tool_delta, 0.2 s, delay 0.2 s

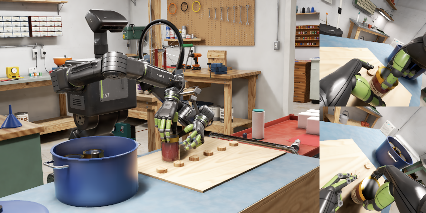R 31 397 1577, 0 100 0, -40 0 -92, 66, tips 15 6 124, 24 86 126, 6 87 126, -10 40 66, -21 39 59. L 67 428 1594, -81 46 -36, -41 0 91, 96, tips 15 11 123, 23 -100 126, 6 -104 125, -10 -40 66, -21 -39 60. Base. Camera 1383, 0 17 98, 100 3 0

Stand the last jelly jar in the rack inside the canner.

R500500498500500500483t502529497i499490500m500488497r500500496l500500497 L523499408499475500500t500499500i500496498m500500500r500500500l500500500 B500500500
